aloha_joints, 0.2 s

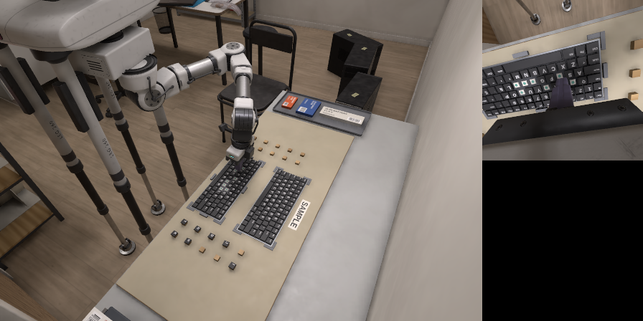R joints -66 91 94 131 84 90 121, 570 5 40, -14 1 -99, 10 99 0, 0. Torso joints 618. Base. Camera 921 -640 807, -33 62 -71, 91 42 -5
[-1.152, 1.595, 1.636, 2.292, 1.474, 1.572, 2.106, 0.00, 0.618, 0.000, 0.000, 0.000]

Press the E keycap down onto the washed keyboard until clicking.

[-1.150, 1.596, 1.636, 2.290, 1.471, 1.574, 2.107, 0.00, 0.618, 0.000, 0.000, 0.000]
